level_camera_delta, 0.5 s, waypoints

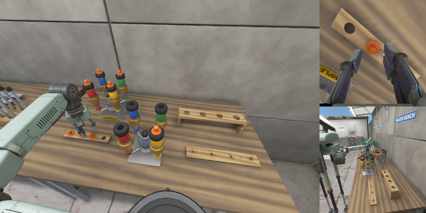R -367 518 389, 0 100 1, -85 0 -53, 42. Base. Head 8 42. Camera 590, 0 67 74, 100 0 0

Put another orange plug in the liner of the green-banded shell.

R499529501500499500500 B500500500
